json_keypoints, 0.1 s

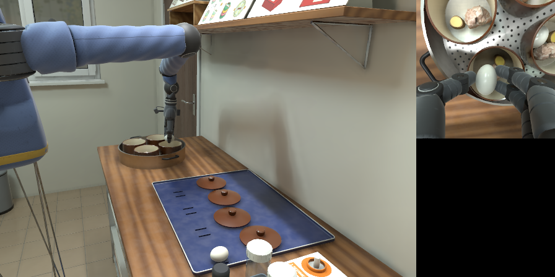R 815 106 124, -6 3 -100, 55 83 -1, 30, tips 0 -27 176, 15 25 178, -15 26 178. Base. Camera -81 -1188 599, 64 71 -29, 74 -67 2
{"arm": {"points": [822.6, 102.5, 243.9, 801.1, 85.5, 124.5, 828.6, 126.8, 123.9], "thumb": [0.0, -26.8, 176.2], "index": [15.2, 24.8, 177.8], "middle": [-15.2, 25.8, 177.9]}, "base": [0.0, 0.0, 0.000]}

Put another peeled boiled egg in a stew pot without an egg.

{"arm": {"points": [827.9, 115.1, 213.5, 812.0, 104.7, 93.8, 831.0, 133.3, 93.7], "thumb": [0.0, -22.4, 175.0], "index": [15.2, 21.0, 176.4], "middle": [-15.2, 20.8, 176.9]}}
